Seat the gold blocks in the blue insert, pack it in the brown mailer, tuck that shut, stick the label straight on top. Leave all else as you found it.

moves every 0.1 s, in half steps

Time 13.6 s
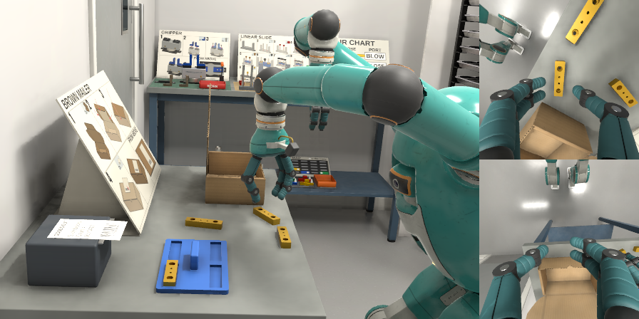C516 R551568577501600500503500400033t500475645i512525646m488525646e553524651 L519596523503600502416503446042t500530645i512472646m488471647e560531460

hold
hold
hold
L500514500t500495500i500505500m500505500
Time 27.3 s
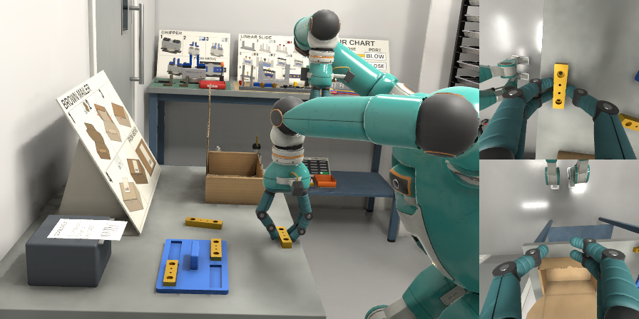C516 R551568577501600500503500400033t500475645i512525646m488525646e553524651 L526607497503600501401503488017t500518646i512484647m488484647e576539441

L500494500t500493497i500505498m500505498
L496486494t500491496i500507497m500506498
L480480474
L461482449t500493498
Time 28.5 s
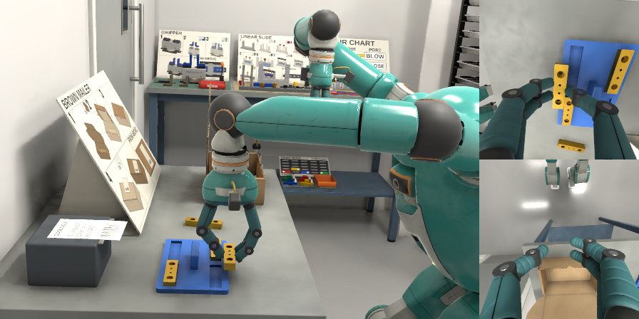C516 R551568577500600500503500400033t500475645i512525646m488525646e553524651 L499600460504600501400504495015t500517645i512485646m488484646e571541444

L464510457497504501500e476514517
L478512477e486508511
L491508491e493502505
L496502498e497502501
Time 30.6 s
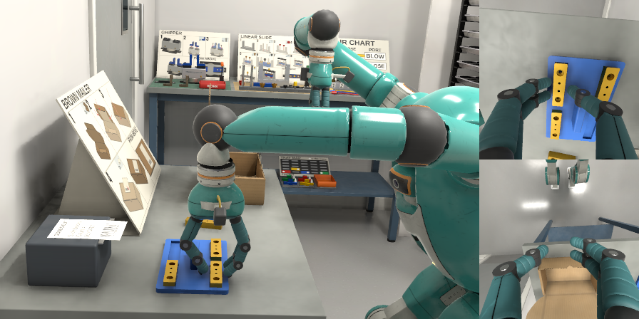C516 R551568577501600500503500400033t500475645i512525646m488525646e553523651 L494603454503600500400503495027t500522645i512479646m488479646e567544446

L500484500
L500490500t500501500
L500496500i500499500
hold
hold
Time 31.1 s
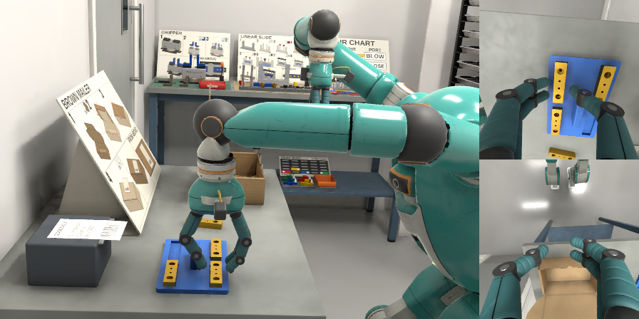C516 R551568577501600500503500400033t500475645i512525646m488525646e553523651 L494602454503600500400503495030t500524645i512477647m488477646e567544446

L505490503500512500500
L511480510500526500500
L516474522502542501500
L518476534502554501500
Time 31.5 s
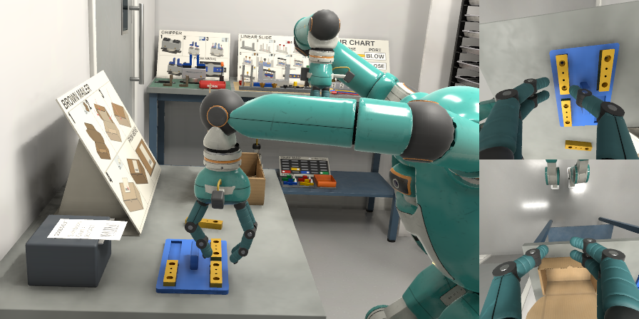C516 R551568577501600500503500400033t500475645i512525646m488525646e553523651 L496598456503600500401503513030t500524645i512477647m488477646e569542445

L516486548502562501500
L510498559500562500500
L505502565500560500500e492492512
L502502571502562501500
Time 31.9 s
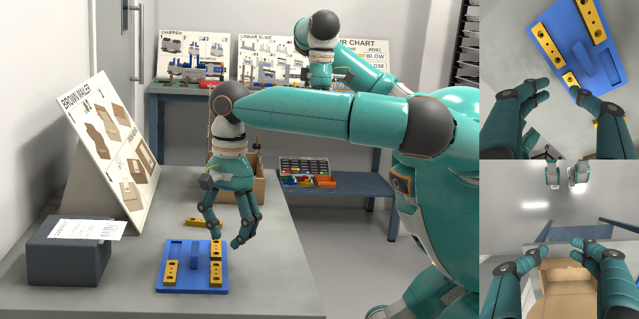C516 R551568577501600500503500400033t500475645i512525646m488525646e553524651 L498597469502600499417502556030t500524645i512477647m488477646e569541446

L496498574502562501500
L490494576500562500500t500504500i500495500m500495500
L485492578500562500500t500506500i500494500m500494500
L482490579500560500500
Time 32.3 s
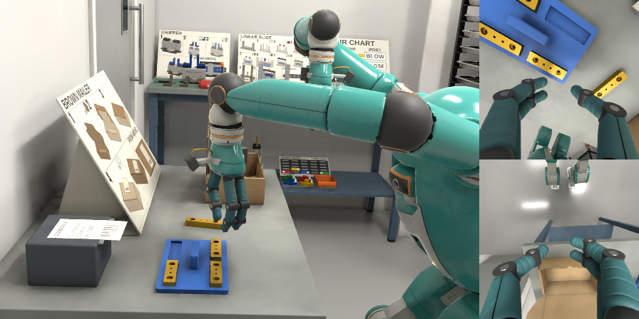C516 R551568577501600500503500400033t500475645i512525646m488525646e553524651 L496595487501600498457502590038t500528645i512473647m488473646e563540452

L479494579500560500500
L476500578500560500500e462498552
L475506570500558500500
L478508561500552500500
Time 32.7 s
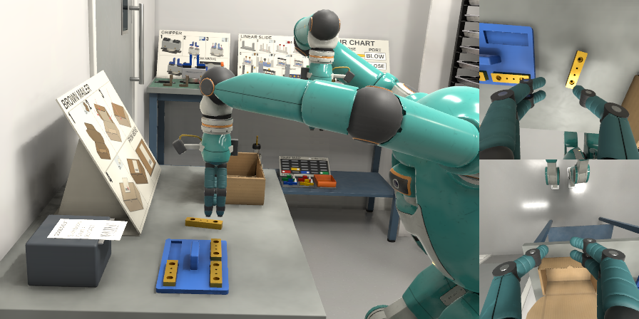C516 R551568578501600500503500400033t500475645i512525646m488525646e553524650 L491595503500600497501503600042t500530645i512471647m488471646e555540463

L484508544500536500500
L490504524500520500500
L495502511500510500500
L498500504500504500500
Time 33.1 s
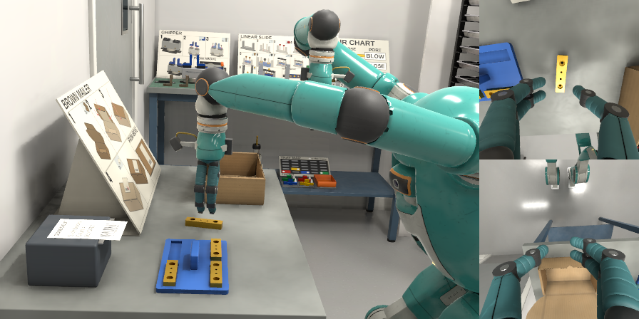C516 R551568577501600500503500400033t500475645i512525646m488525646e553524651 L489596508500600497515503599042t500530645i512471647m488471646e551542468

hold
L500500500
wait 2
L500508500t500495500i500505500m500505500
L500516500
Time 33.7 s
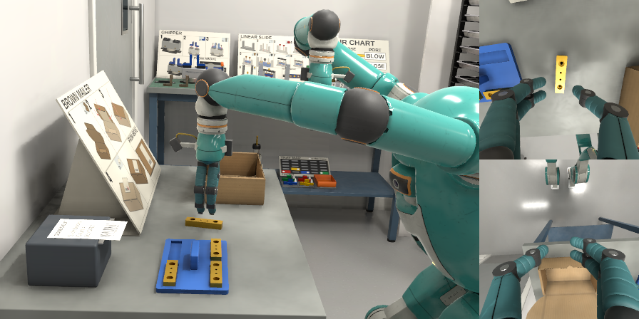C516 R551568577501600500503500400033t500475645i512525646m488525646e553524651 L489597508500600497515503599041t500529645i512472647m488472646e551542468

L502528501499502502500t500495500
L502534501t500497499i500503499
L500532500t500499500i500501500m500499500
L499524502t500496500i500505500m500503500
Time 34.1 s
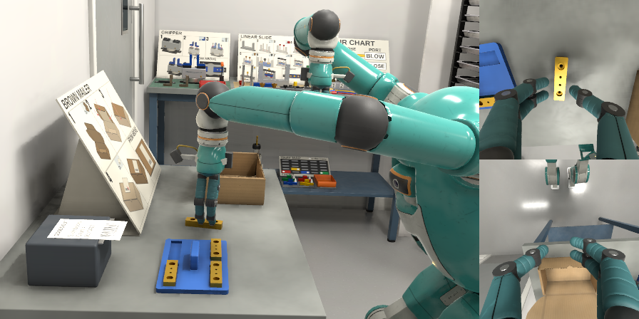C516 R551568577501600500503500400033t500475645i512525646m488525646e553524651 L489603509499600496516504599031t500524645i512477646m488476646e551545467

L500520500t500490500i500510500m500511500
L500516500t500498500i500502500m500503500
L500508500t500498500i500503500m500502500
Lt500496500i500504500m500505500
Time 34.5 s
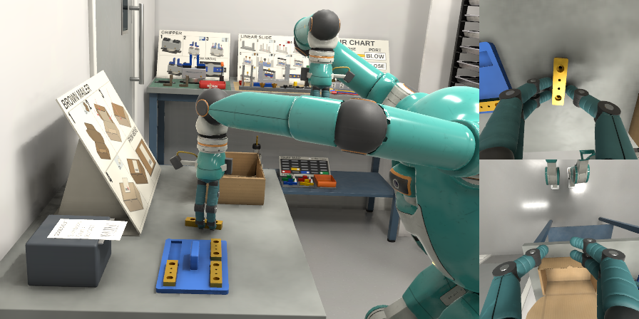C516 R551568577501600500503500400033t500475645i512525646m488525646e553524651 L489606509499600496516504599021t500519645i512482647m488481646e550546467

Lt500497499i500504499m500503499
Lt500494498i500505498m500505498
Lt500492497i500506498m500506498
hold
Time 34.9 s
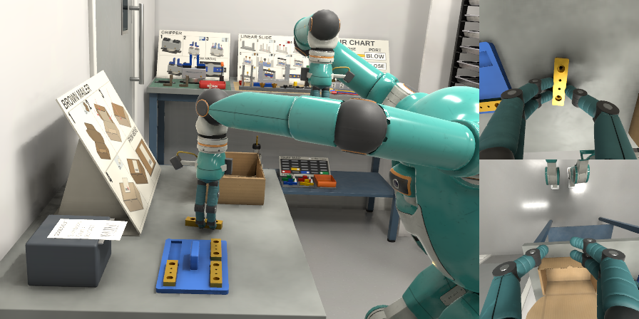C516 R551568577501600500503500400033t500475645i512525646m488525646e553524651 L489606509499600497516504599015t500516645i512484646m488484646e550546467

Lt500493498m500505499
L500492500i500506498
L497482496500496500500m500506498
L494476486500476500500t500493498
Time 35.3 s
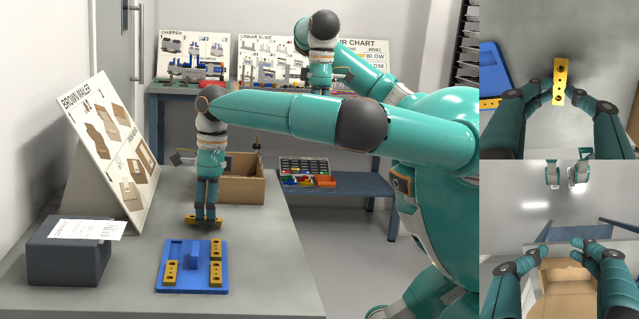C516 R551568577501600500503500400033t500475645i512525646m488525646e553524651 L488604508499600497512504599015t500516645i512484646m488484646e551545467

L489476474502456501500
L483480467502444501500
L481482463500438500500e504490502
L482486461500434500500e500488504
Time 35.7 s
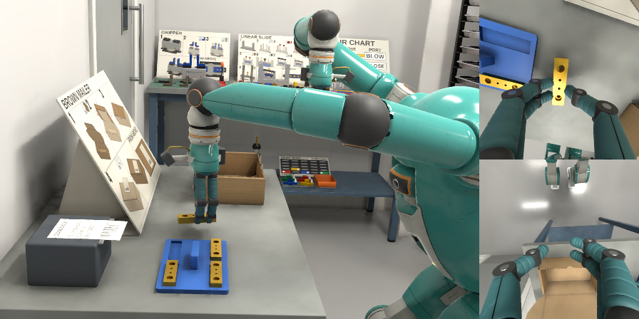C516 R551568577501600500503500400033t500475645i512525646m488525646e553524651 L485600500500600497469503595015t500516645i512484646m488484646e551544467

L482488461500434500500
L482494461500434500500
L482500461500436500500
L482502461500434500500
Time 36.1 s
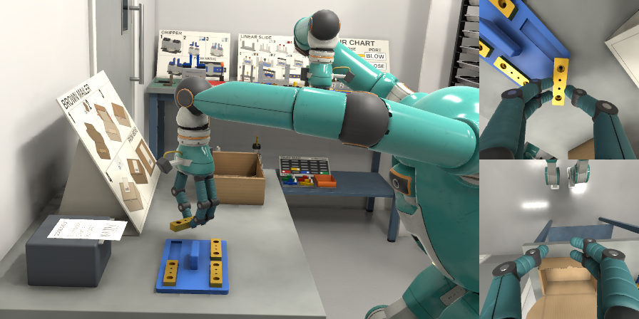C516 R551568577501600500503500400033t500475645i512525646m488525646e553523651 L481598492501600499427502569015t500516645i512484646m488484646e551543467

L482506461500434500500
L482508461500434500500
L482510461498436499500
L483512464498438499500
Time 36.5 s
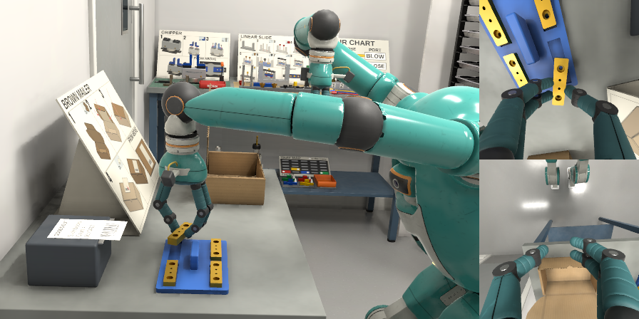C516 R551568577501600500503500400033t500475645i512525646m488525646e553523651 L477600484503600500403503525015t500516645i512484646m488484646e549546469

L485514468498444499500
L488508476498460499500
L492504485500474500500
L496502494500488500500
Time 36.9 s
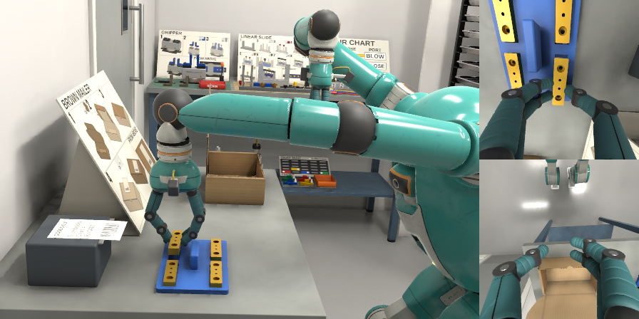C516 R551568577501600500503500400033t500475645i512525646m488525646e553523651 L475602479503600500400503498015t500516645i512484646m488484646e548548472

hold
hold
L500500500500500500500
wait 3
L500502500500498500500
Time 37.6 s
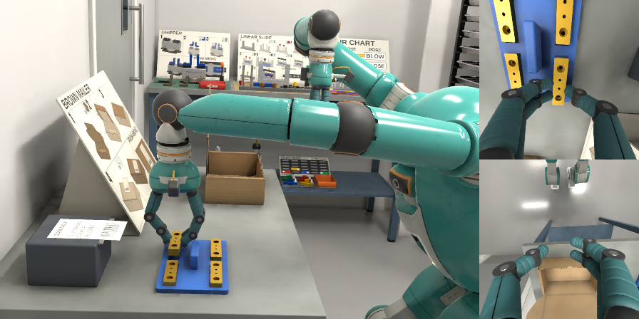C516 R551568577501600500503500400033t500475645i512525646m488525646e553523651 L475602479503600500400503498015t500516645i512484646m488484646e547548472

hold
L499504497500498500500
L499504497500496500500
L498506499
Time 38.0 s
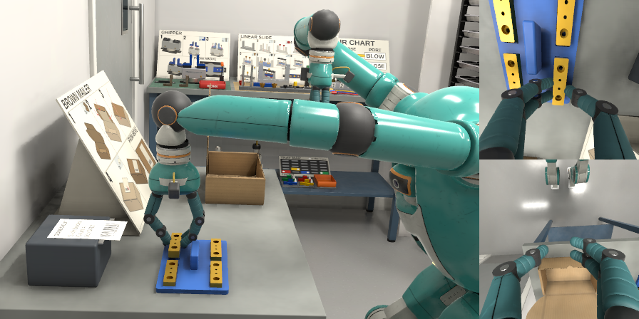C516 R551568577501600500503500400033t500475645i512525646m488525646e553523651 L475603479503600500400503495015t500516645i512484646m488484646e547549472

L500508500t500494498i500505499m500504499
L500508500t500498500i500502500m500501500
L500504500t500501500i500499500m500499500
Lt500503500i500498500m500498500
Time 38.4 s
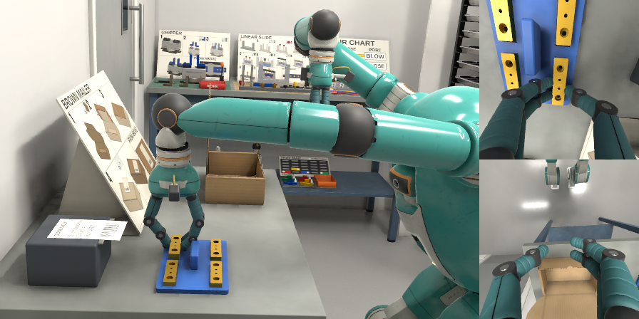C516 R551568577500600500503500400033t500475645i512525646m488525646e553523651 L475604479503600501400503495016t500516645i512483647m488483647e547549472

Lt500504500i500497500m500497500
L500498500t500505500i500496499m500496499
L500492500t500508501i500495500m500495500
L500486500i500496500m500497500
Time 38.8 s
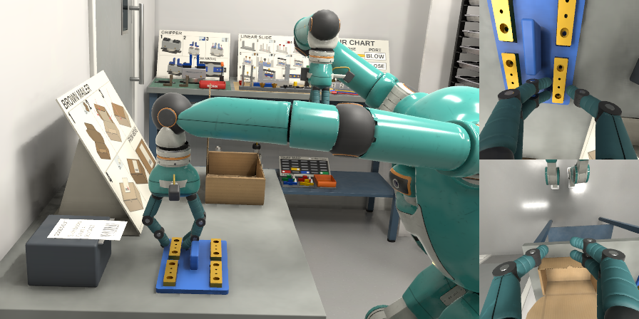C516 R551568577501600500503500400033t500475645i512525646m488525646e553524651 L475603479503600500400503495025t500521645i512480646m488479646e547549472

L500484500t500503500
L500490500t500501500
L500496500
hold
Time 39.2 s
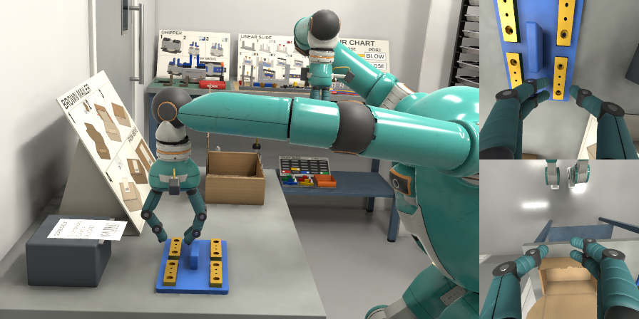C516 R551568577501600500503500400033t500475645i512525646m488525646e553523651 L475601479503600500400503495030t500524645i512477647m488478646e547548472

hold
L503490495m500499500
L508478488
L518470473500502500500
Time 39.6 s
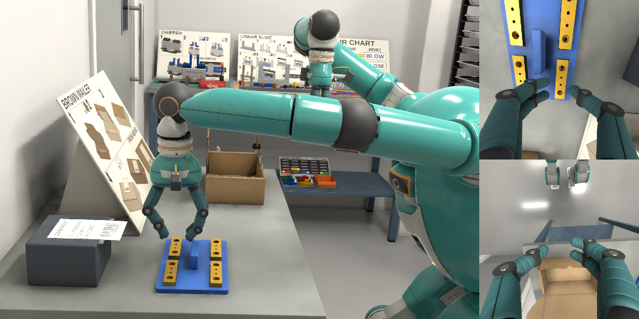C516 R551568577501600500503500400033t500475645i512525646m488525646e553523651 L475599477503600500400503495030t500524645i512477647m488477646e548547471

L526468457t500503500i500497500m500497500
L531480448500502500500
L531494453500502500500i500497500
L524502467500502500500e526486466
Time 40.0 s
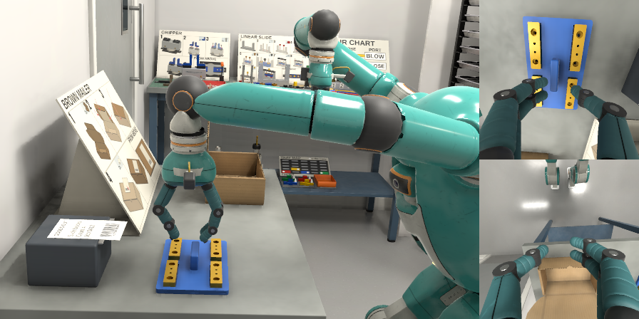C516 R551568577501600500503500400033t500475645i512525646m488525646e553523651 L482595467503600500400503497036t500527645i512475647m488475646e554544461

L516502481e517490480
L508500493
hold
hold
L500500500
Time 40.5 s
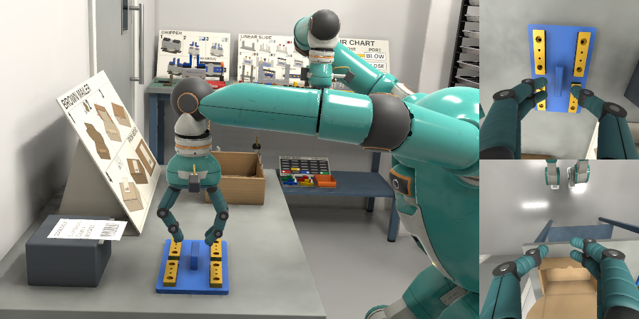C516 R551568577501600500503500400033t500475645i512525646m488525646e553524651 L484595465503600500400503497036t500527645i512474647m488474646e557542458

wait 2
L501506498500502500500t500499500i500502500m500501500
L504512497t500492498i500507498m500506499
L504522497t500498500i500502500m500502500
L501528498t500492498i500507498m500506498
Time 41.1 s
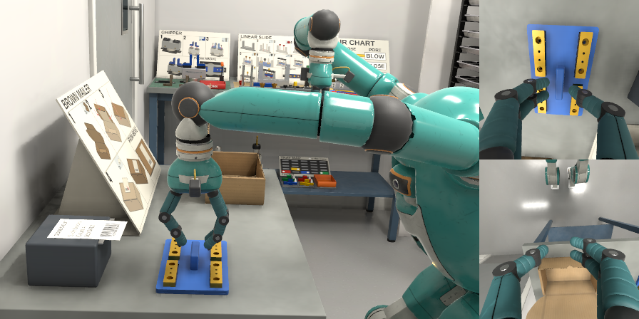C516 R551568577501600500503500400033t500475645i512525646m488525646e553524651 L484597465503600500400503498030t500524645i512477646m488477646e557543457

L500526500t500499501i500502501m500502501
L500520500t500497501i500504501m500503501
L500512500t500498501i500503501m500502501
Lt500497501i500505500m500505500
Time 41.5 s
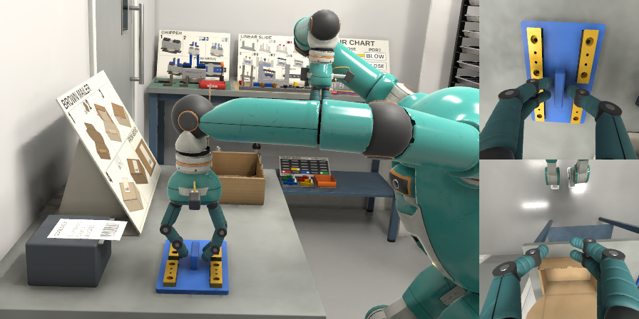C516 R551568577501600500503500400033t500475645i512525646m488525646e553524651 L484602465503600500400503498024t500521645i512481647m488480647e557545457

Lt500496500i500506500m500505500
L500500500t500496500i500505500m500505500
Lt500495500i500505500m500505500
Lt500495500i500506500m500505500
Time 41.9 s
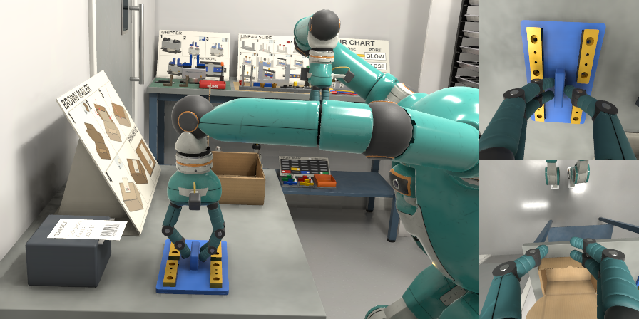C516 R551568577501600500503500400033t500475645i512525646m488525646e553524651 L484602465503600500400503498013t500516645i512486647m488486647e557545456

Lt500501500i500501500m500505500
L500490500t500496498i500504498m500503499
L501480503t500488494i500510495m500508496
L508472524t500479490i500515493m500513493
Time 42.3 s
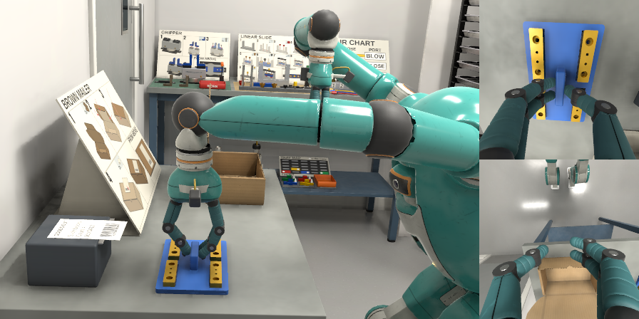C516 R551568577501600500503500400033t500475645i512525646m488525646e553524651 L485601465503600500400503498011t500516646i512488647m488488647e557544457

L517468549t500478489i500516493m500515493
L530468572t500479490
L542472585i500516493
L549472588
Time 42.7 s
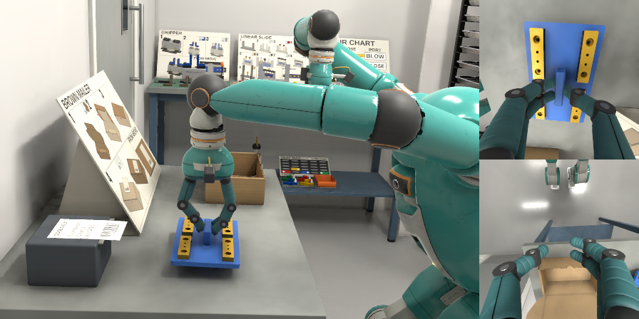C516 R551568577501600500503500400033t500475645i512525646m488525646e553524651 L491594479503600500400503498008t500513645i512488646m488488646e560540455

L552472587
L546470589e504474509
L538470592e495472522
L529470596e484476535
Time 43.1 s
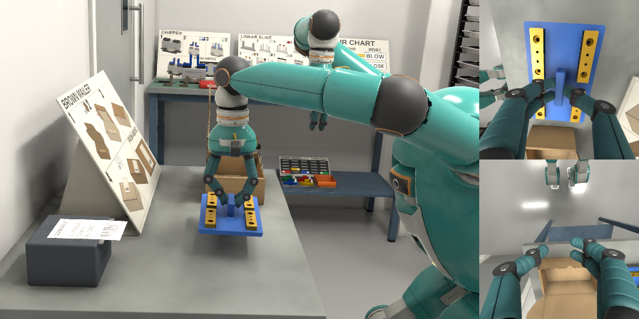C516 R551568577501600500503500400033t500475645i512525646m488525646e553524651 L501588498503600500400503498008t500513645i512488646m488488646e561534457

L524472598e481478542
L520472600
L517474599500498500500
L513476601
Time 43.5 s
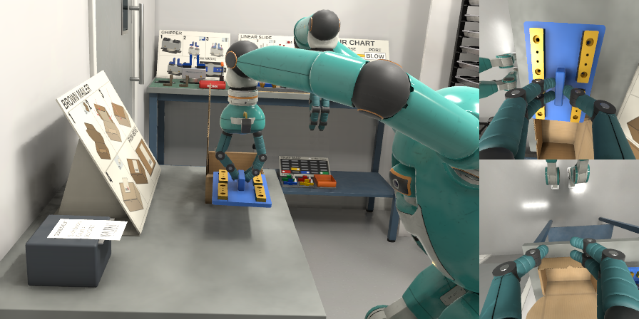C516 R551568577501600500503500400033t500475645i512525646m488525646e553524651 L505583520503600499400503497008t500513645i512488646m488488646e556530467

L508482603
L502492605503500499500
L496500604e476494582
L493502605
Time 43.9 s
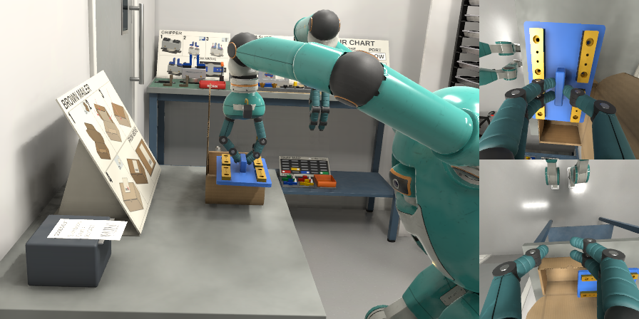C516 R551568577501600500503500400033t500475645i512525646m488525646e553524650 L506581543504600500400504497008t500513645i512488646m488488646e550528484

L493502605
L495502597
L495502588
L495500563
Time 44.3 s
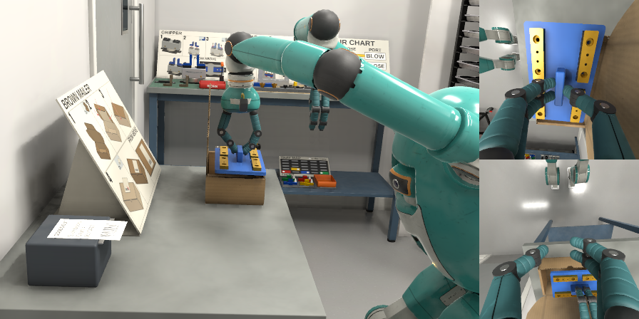C516 R551568578501600500503500400033t500475645i512525646m488525646e553524650 L504582564504600500400504497008t500513645i512488646m488488646e547530504

L497500537
L499500515
hold
L499498502
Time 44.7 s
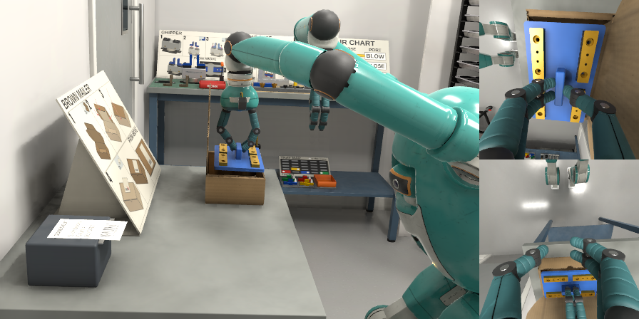C516 R551568577501600500503500400033t500475645i512525646m488525646e553524650 L504582569503600500400503497008t500513645i512488646m488488646e546531509

hold
hold
hold
L493500496500498500500
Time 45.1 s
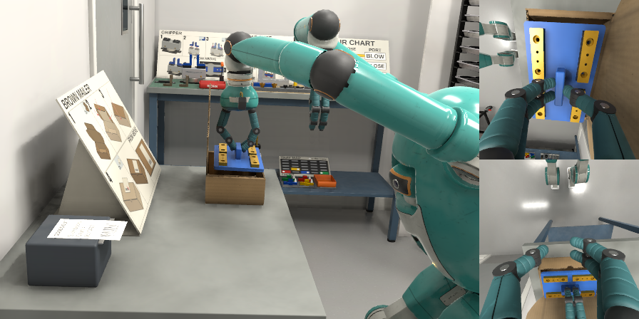C516 R551568577501600500503500400033t500475645i512525646m488525646e553524651 L504582569503600500400503497008t500513645i512488646m488488646e546531509

L487508495
L486530497
L491554500
L498566499
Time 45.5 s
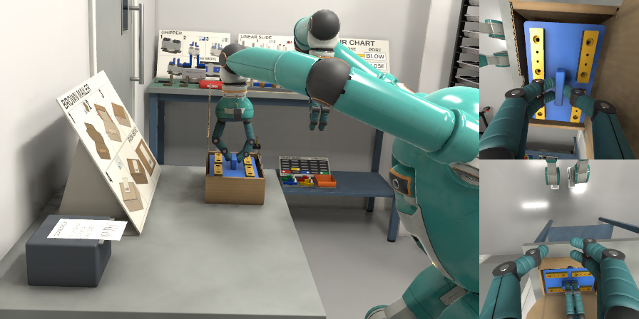C516 R551568577501600500503500400033t500475645i512525646m488525646e553524651 L501591569504600500400504496008t500513645i512488646m488488646e545534509

L500566500
L500548500
L502530501t500485493i500512495m500512495
L500514500t500495498i500504498m500504498
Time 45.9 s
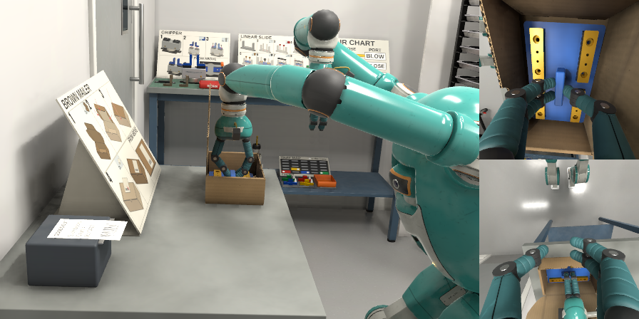C516 R550568577501600500503500400033t500475645i512525646m488525646e553524651 L501600569503600500400503496009t500514645i512488646m488488646e543539508

L501504498t500501500i500499500m500499500
Lt500502500i500498500m500498500
L500502500t500503500i500497500m500497500
Lt500504500i500496500m500496500
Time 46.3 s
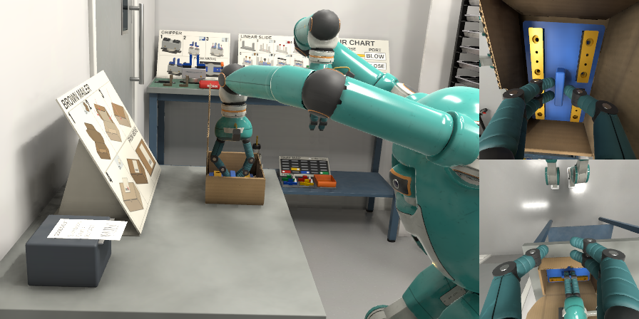C516 R551568577501600500503500400033t500475645i512525646m488525646e553524651 L501600569503600500400503496014t500517645i512485646m488485646e543539508

Lt500506500i500494500m500494500
Lt500504500
hold
R497500501500498500500 L500496500i500498500
